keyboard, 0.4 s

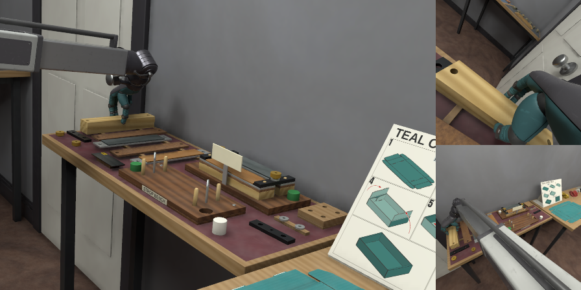R -287 478 1870, -2 100 3, -62 -3 78, 44, tips 15 17 122, 23 76 123, 6 76 123, -8 30 73, -17 31 63. Base. Camera 527, 2 28 96, 100 -9 0

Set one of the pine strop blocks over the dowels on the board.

> d2 r10 s2 x15 ring 0 -2 -5 little 1 0 -4
